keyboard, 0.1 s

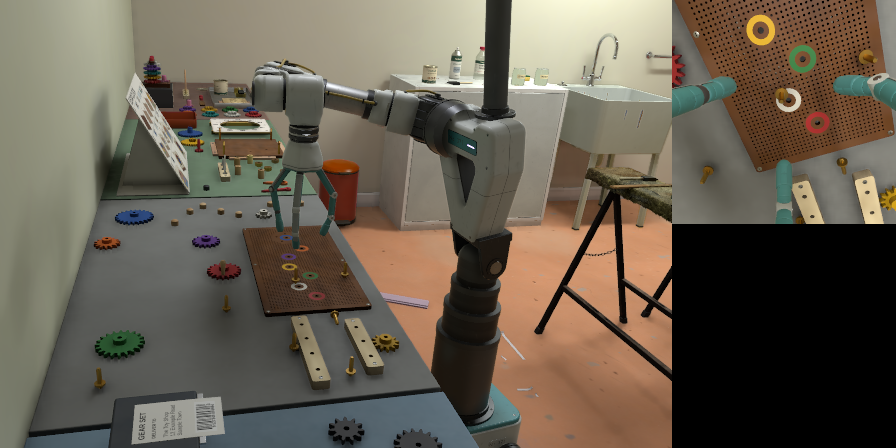R -47 503 1192, 0 100 0, 82 0 -57, 92, tips 0 -51 200, 46 26 200, -46 26 200. Base. Camera 625, 2 37 93, 100 -6 0

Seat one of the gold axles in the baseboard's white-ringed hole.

> f6 s2 x21 thumb 0 4 0 index -3 -2 0 middle 3 -2 0
